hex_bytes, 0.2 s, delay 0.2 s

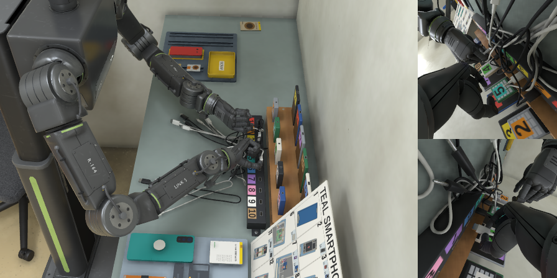R 158 1042 955, 93 37 -6, 8 -4 100, 4, tips 14 27 91, 15 48 92, 5 38 53, -8 36 47, -18 35 43. L 136 1004 1078, 98 14 12, -12 0 99, 12, tips 14 -22 91, 14 -57 91, 6 -36 62, -8 -34 56, -18 -33 50. Base. Camera 1109, 0 71 71, 100 0 0

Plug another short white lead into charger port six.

8207FD808800800800FFF800800800800800800800800800800800800800800800800800800800800800D80800800800800800800800800800800800800800800800800800800
